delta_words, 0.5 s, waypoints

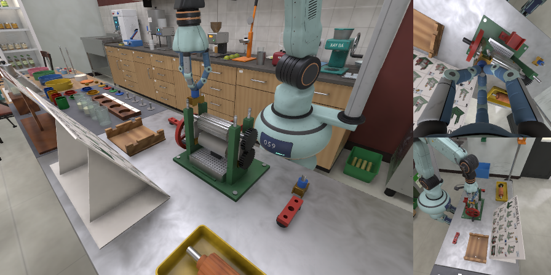R -38 162 559, 4 100 4, 72 0 -69, 6, tips 0 -11 146, 10 5 147, -10 6 146. Base. Camera 424, -1 52 85, 100 1 0

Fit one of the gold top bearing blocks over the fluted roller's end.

R down 28 tipaway 0 close 6t500511494i484491490m515492491 B500500500
